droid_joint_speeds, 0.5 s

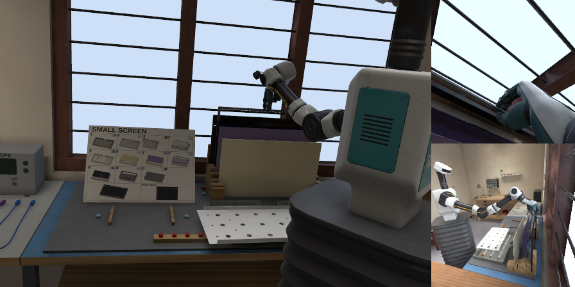R joints 60 22 59 -11 -77 27, 649 -521 1194, 15 -14 -98, 71 -67 21, 6, tips 14 36 124, 24 56 126, 6 58 125, -10 43 56, -22 42 51. Torso joints 449. Base. Camera -247 823 1433, 64 -73 -25, -74 -67 8

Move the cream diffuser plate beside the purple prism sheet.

[-0.37, 0.04, 0.67, 0.15, -0.31, 0.00, 0.84, 0.001, -0.001, 0.000, -0.003, 0.001, -0.003, 0.000, 0.000, 0.000, 0.000, -0.005, 0.016, 0.000, -0.004, 0.014, 0.000, 0.000, 0.000, 0.000]
